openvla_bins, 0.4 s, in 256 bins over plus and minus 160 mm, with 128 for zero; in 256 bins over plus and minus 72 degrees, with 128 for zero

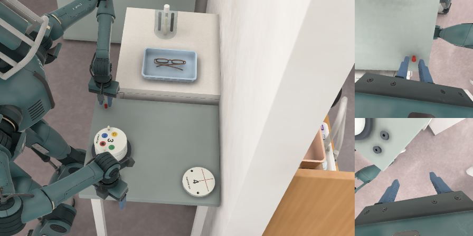R -214 259 1509, -6 59 80, 84 46 -28, 80. L -289 -63 1885, -6 59 80, -97 -22 9, 26. Base. Camera 2347, 7 -59 -80

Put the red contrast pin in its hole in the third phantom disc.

128 128 128 128 128 128 186 127 132 134 128 128 128 20 128 128 128
